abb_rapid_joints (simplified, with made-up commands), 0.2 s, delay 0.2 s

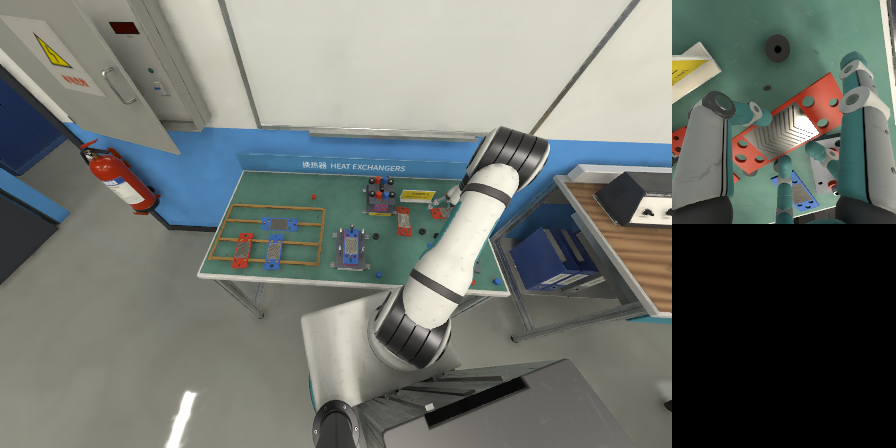R joints 50 50 83 0 47 142, 455 -479 60, 0 0 -100, -98 21 0, 55, tips 0 -35 138, 95 -31 143, 20 29 138, -20 29 138, -91 -29 144. Torso joints 692. Base. Camera 12 163 829, 56 -16 -82, -27 -96 0
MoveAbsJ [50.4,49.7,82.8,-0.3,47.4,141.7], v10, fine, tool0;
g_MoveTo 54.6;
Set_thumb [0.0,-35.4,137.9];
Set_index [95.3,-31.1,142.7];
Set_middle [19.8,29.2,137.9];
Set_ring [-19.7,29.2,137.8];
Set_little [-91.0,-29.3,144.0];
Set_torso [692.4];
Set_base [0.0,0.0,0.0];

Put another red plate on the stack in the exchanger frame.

MoveAbsJ [46.9,37.7,94.6,0.2,47.7,110.5], v300, fine, tool0;
g_MoveTo 39.6;
Set_thumb [0.0,-20.5,129.9];
Set_index [94.8,-30.9,143.0];
Set_middle [15.8,18.1,132.9];
Set_ring [-15.7,18.2,133.7];
Set_little [-90.7,-29.1,144.2];
